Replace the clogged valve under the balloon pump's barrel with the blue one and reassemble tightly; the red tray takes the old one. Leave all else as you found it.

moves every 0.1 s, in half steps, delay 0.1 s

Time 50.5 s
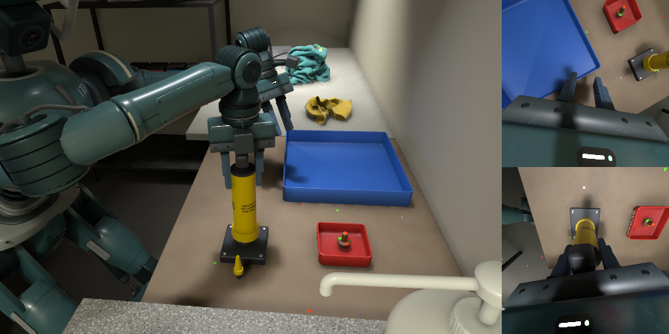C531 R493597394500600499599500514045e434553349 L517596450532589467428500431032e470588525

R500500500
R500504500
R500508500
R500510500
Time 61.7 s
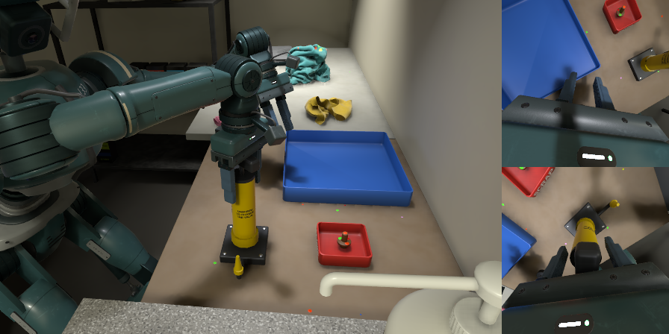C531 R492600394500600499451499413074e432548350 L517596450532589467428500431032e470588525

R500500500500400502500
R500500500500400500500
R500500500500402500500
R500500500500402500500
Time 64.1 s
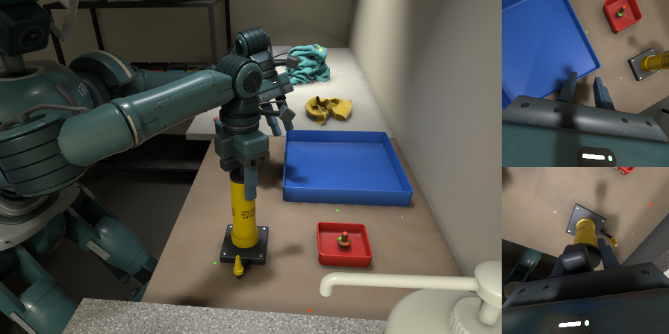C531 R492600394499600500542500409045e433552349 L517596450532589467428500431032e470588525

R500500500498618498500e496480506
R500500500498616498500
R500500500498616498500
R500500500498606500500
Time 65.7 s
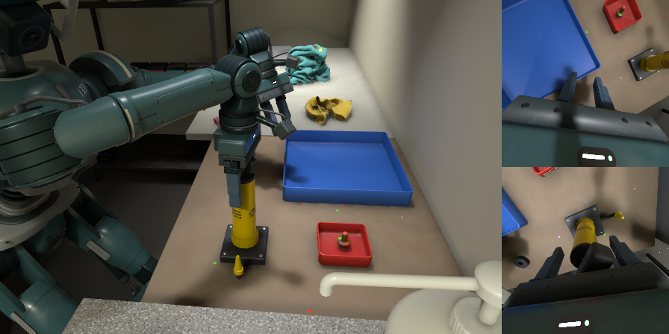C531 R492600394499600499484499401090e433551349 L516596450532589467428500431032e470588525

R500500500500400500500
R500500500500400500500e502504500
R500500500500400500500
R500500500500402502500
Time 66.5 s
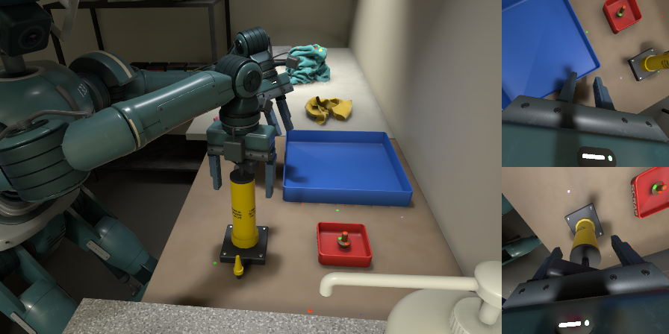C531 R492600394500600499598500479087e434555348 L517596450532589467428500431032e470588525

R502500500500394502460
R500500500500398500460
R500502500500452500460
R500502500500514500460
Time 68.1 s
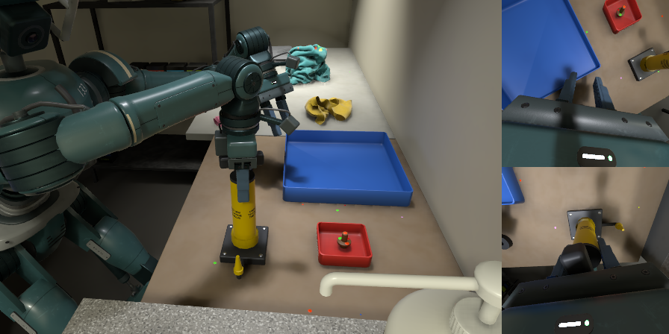C531 R492601394499600500495500400045e433551349 L517596450532589467428500431032e470588525

R500502500496616498500
R500502500496610500500
R500500500498566500500
R500500500498522500500
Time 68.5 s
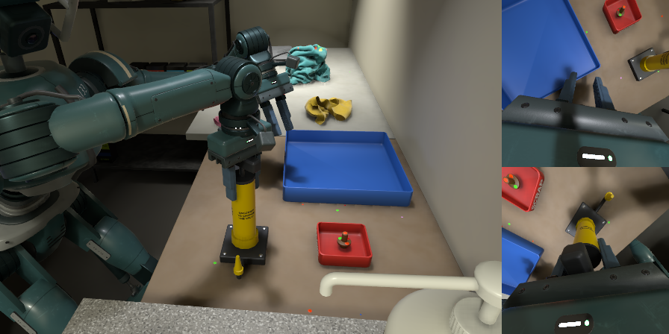C531 R492601394500600500420500440045e432548349 L516596450532589467428500431032e470588525

hold
hold
R500500500498488500540
R500500500498470500540
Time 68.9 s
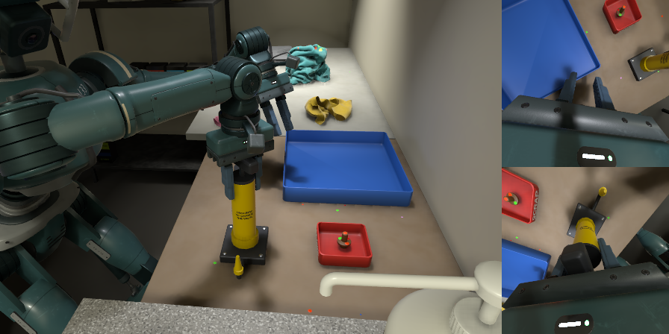C531 R492601394500600500415500448045e432548349 L516596450532589467428500431032e470588525

R500500500498440500540
R500502500498412502538
R500502500498400502500
R500500500500398500500
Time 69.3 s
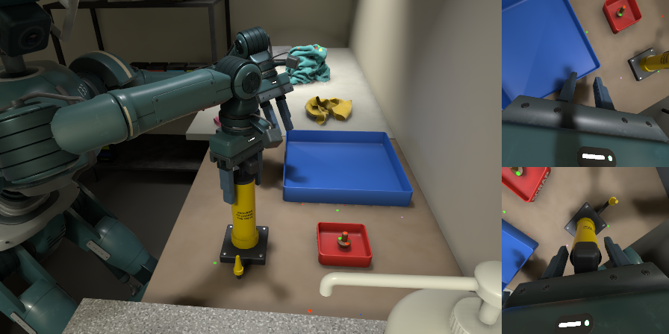C531 R492601394499600499445499416072e433549349 L516596450532589467428500431032e470588525

R500498500500398500500
R500500498500400502500
R502500500500398502500
R500500500500398500500e502504498
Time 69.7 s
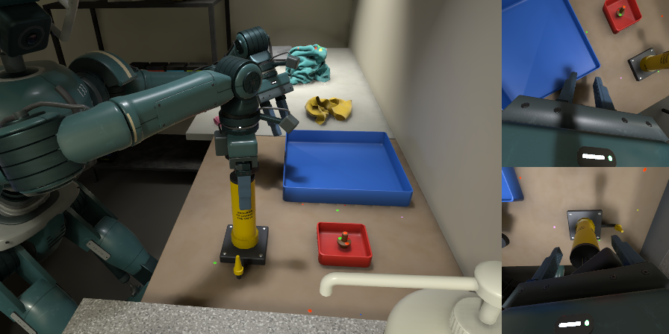C531 R492601394499600499519499402092e433552349 L516596450532589467428500431032e470588525

R500500500502398500500
R500500500500396500500
R500502500500398500500
R500500500500398502460
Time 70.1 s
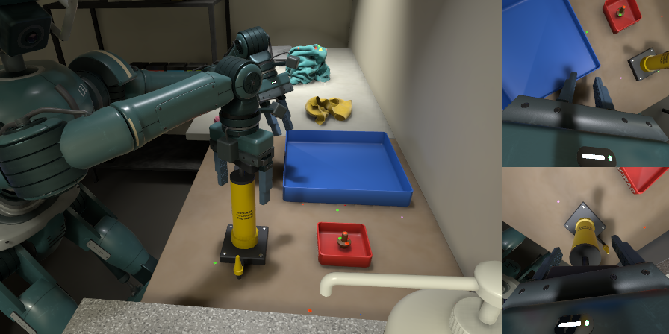C531 R492601394500600499583500445092e434554348 L517596450532589467428500431032e470588525

R500500500500398502460
R500500500500398500460
R500500500500392500460
R500500500500398502460
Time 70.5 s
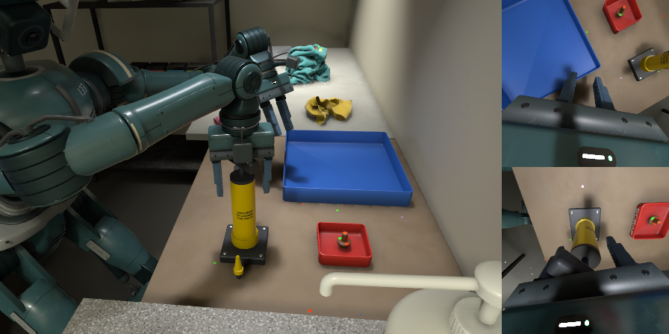C531 R492601394500600499598500519071e434556348 L517596450532589467428500431032e470588525

R500500500500450502460
R500500500500514500460
R500500500500566498460
R500500500500596498490e496484500
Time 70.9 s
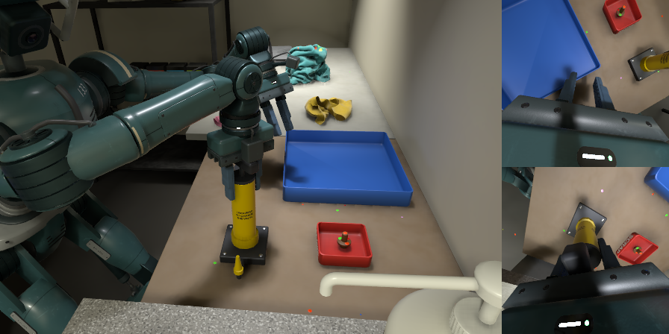C531 R492601394499600499585501553046e435557348 L516596450532589467428500431032e470588525

R500500500500608498490
R502500502500610498490
R502500502500608498500
R502500500500610498500
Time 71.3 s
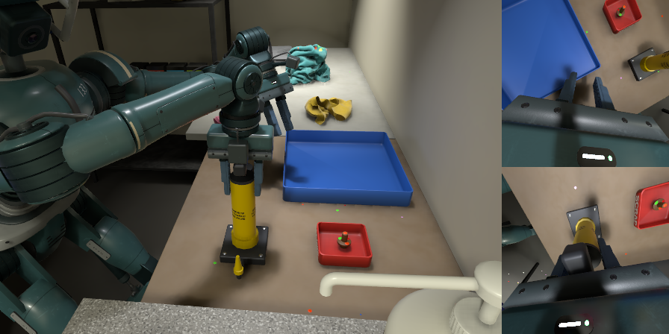C531 R492601394499600500598501479045e434555348 L516596450532589467428500431032e470588525

R502500500498610498500
R502500500498610498500
R502500500498608498500
R502500500498610498500
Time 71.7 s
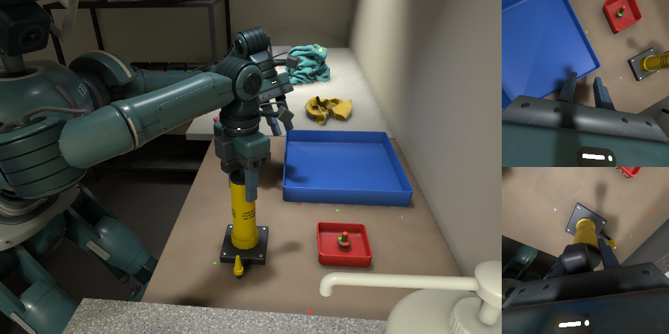C531 R492601394499600500549501413045e434553348 L516596450532589467428500431032e470588525

R502500500498610498500
R502500500498610498500
R502500500496608498500
R502500500496610500500e495478510
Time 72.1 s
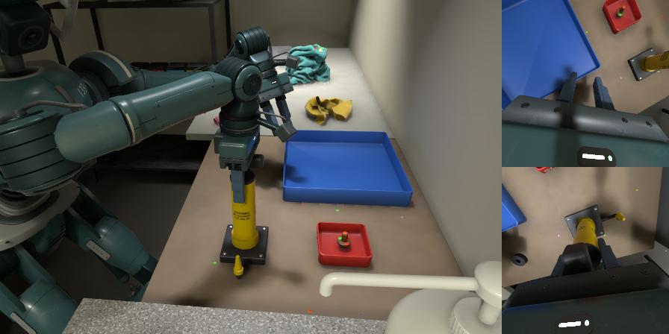C531 R492601394499600501468500405045e433551349 L516596450532589467428500431032e470588525

R502500500498610500500
R502500500498606500500
R500500500498594500500
R500500500498582500500
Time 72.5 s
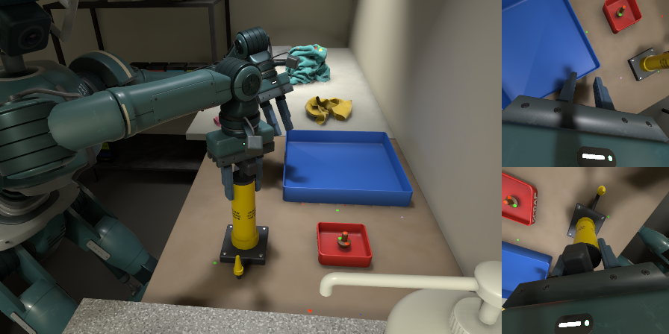C531 R492601394500600500409500459045e432547350 L516596450532589467428500431032e470588525

R500500500498570500500
R500500500498558500500
R500500500498546500500
R502500502500536500500
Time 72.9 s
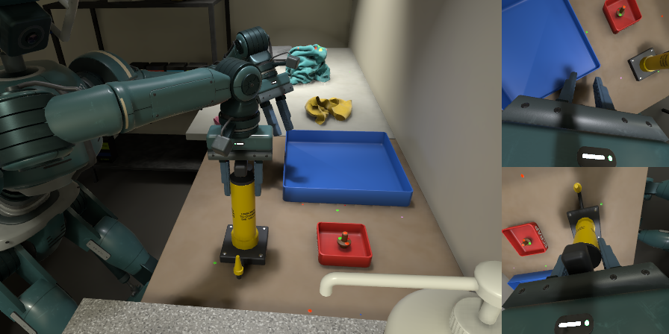C531 R492601394500600500401500511046e431545351 L517596450532589467428500431032e470588525

R500500500500524500500
R500500500500520500500
hold
hold
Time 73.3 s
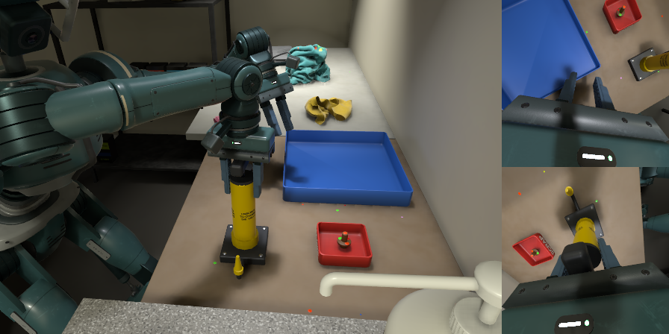C531 R492601394500600499404500529046e431544351 L517596450532589467428500431032e470588525

R500500500500506500518
hold
hold
hold
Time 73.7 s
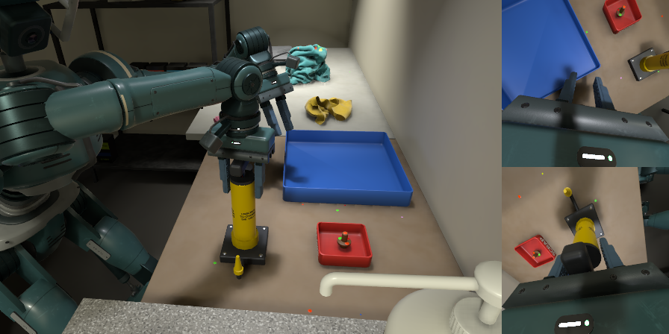C531 R492601394500600499405500532057e431544351 L517596450532589467428500431032e470588525

R500498500
R500490500
R500480500
R500460500
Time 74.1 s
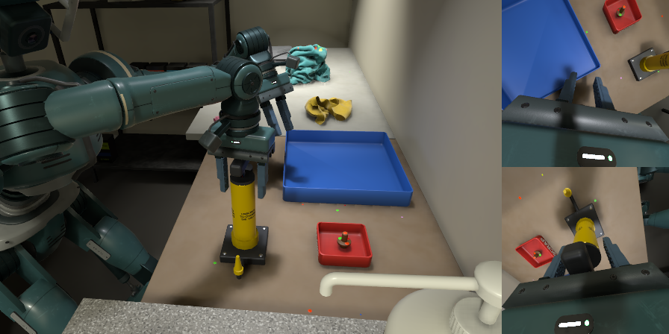C531 R492600394500600499405500533064e431544351 L517596450532589467428500431032e470588525

R500440500
R498420500
R496410500500498498500
R482420497499492492500
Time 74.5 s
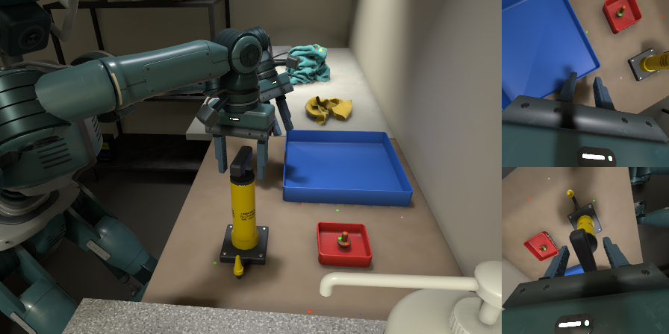C531 R492588394500600499405500533064e430539354 L517596450532589467428500431032e470588525

R466440494499484484500
R455466493498478478500
R452488495498476476500
R449496494496476478500
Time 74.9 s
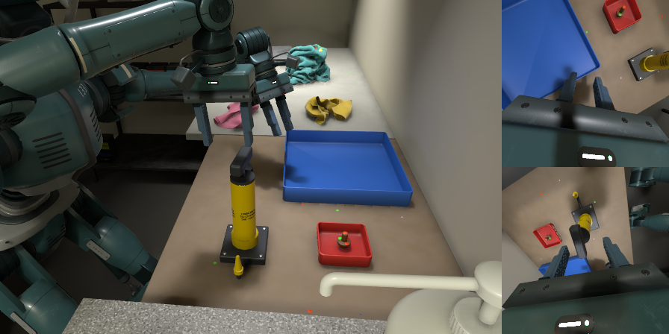C531 R486574393511599499403511522064e421532348 L516596450532589467428500431032e470588525

R449496494498476478500
R456498495499478480500
R462498497499482484500
R470498498499484486500
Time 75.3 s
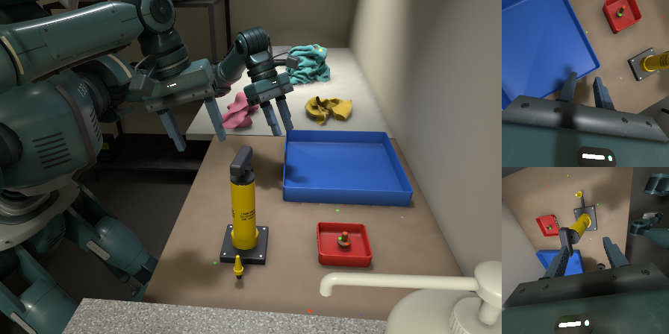C531 R475573392528596501404528504064e410530335 L516596450532589467428500431032e470588525

R476498498499488490500
R484500499500492494500
R492500501500496496500
Re492494499
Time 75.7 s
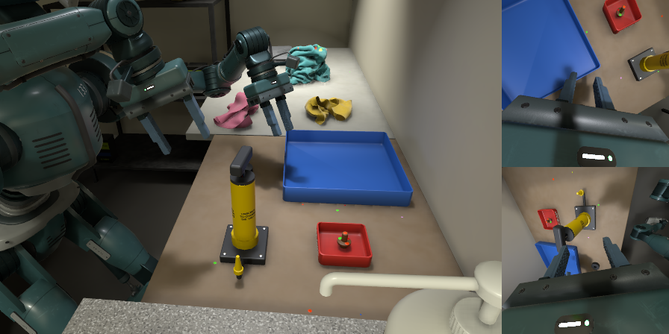C531 R470573391536593504407536495064e405530330 L516596450532589467428500431032e470588525

hold
hold
hold
hold
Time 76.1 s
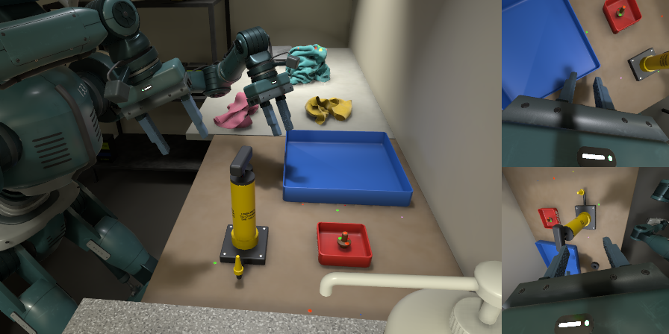C531 R469573391537593504407537495064e404530330 L517596450532589467428500431032e470588525

hold
hold
hold
hold
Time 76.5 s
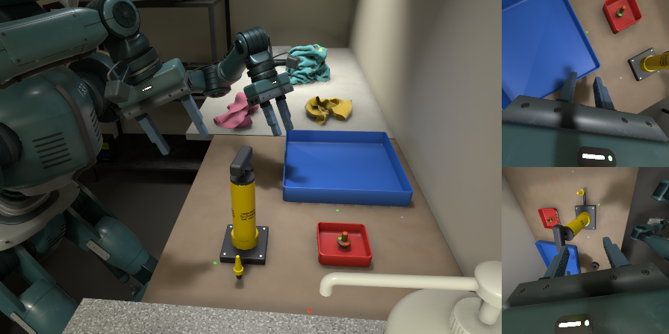C531 R469573391537593504407537495064e404530330 L517596450532589467428500431032e470588525

hold
hold
hold
hold
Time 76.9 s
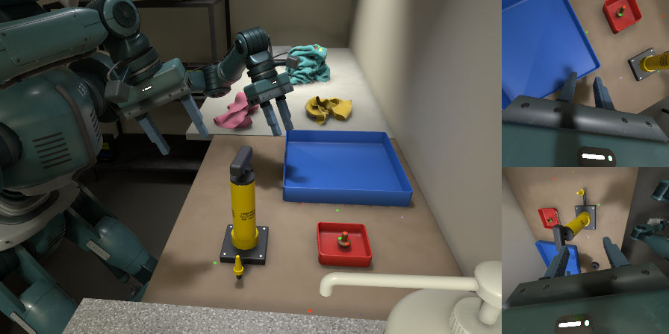C531 R469573391537593504407537495064e404530330 L517596450532589467428500431032e470588525

done
